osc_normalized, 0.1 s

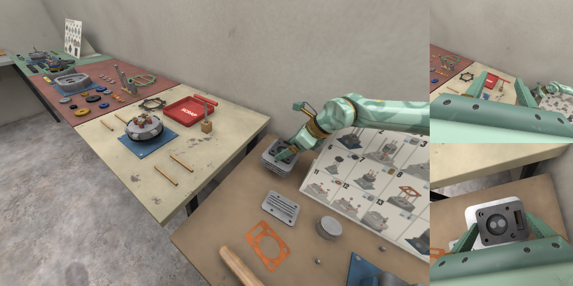R 642 -250 98, 30 33 -89, 76 -65 1, 100. L 498 238 536, 88 -40 -26, -41 -91 0, 60. Base. Head 0 41. Camera 234 0 493, 74 0 -67, 0 -100 0

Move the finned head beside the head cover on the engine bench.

[0.006, 0.001, -0.012, -0.006, 0.003, -0.013, -0.54, 0.000, 0.000, 0.000, 0.000, 0.000, 0.000, -0.08, 0.000, 0.000, 0.000, 0.000, 0.000]
